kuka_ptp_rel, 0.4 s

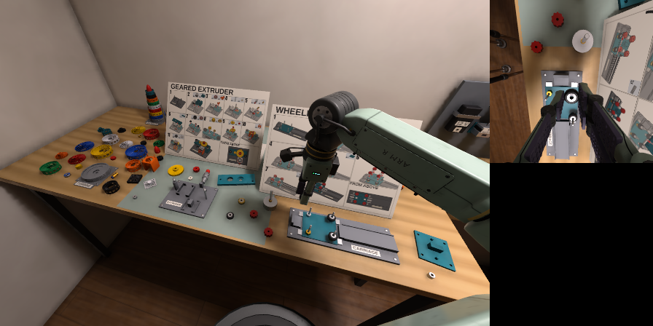R joints 72 103 -72 121 -69 97 -38, 610 -58 111, 0 1 -100, 100 0 0, 22. Torso joints 604. Base. Camera 238 20 522, 73 18 -65, 24 -97 0

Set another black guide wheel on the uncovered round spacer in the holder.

PTP_REL {A1 2.70, A2 -1.68, A3 -3.64, A4 0.52, A5 -3.48, A6 -1.98, A7 -2.64}
GRIP(16.6)
